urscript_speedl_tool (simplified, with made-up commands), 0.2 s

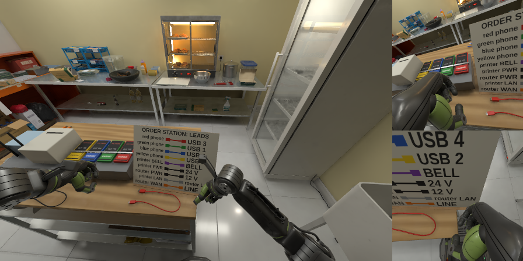R 4 551 233, -64 71 -30, 37 62 69, 9, tips 17 30 106, 17 65 108, 6 43 74, -10 40 66, -21 39 60. L -351 433 244, 23 97 8, 36 0 -93, 10, tips 18 -30 106, 18 -65 107, 6 -44 74, -10 -40 66, -21 -39 59. Base. Head 4 39. Camera 630, 0 63 78, 100 0 0

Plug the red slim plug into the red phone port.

right: speedl(in_tool([0.155, -0.091, 0.167, -0.34, -0.43, -0.28]), a=5)
right: rq_move(230)
right: set_thumb([0.000, 0.000, 0.000])
right: set_index([0.000, 0.000, 0.000])
right: set_middle([0.000, 0.000, 0.000])
right: set_ring([0.000, 0.000, 0.000])
right: set_little([0.000, 0.000, 0.000])
left: speedl(in_tool([0.000, 0.000, 0.000, 0.00, 0.00, 0.00]), a=5)
left: rq_move(228)
left: set_thumb([0.000, 0.000, 0.000])
left: set_index([0.000, 0.000, 0.000])
left: set_middle([0.000, 0.000, 0.000])
left: set_ring([0.000, 0.000, 0.000])
left: set_little([0.000, 0.000, 0.000])
set_base([0.000, 0.000, 0.00])
set_head([0.00, 0.00])
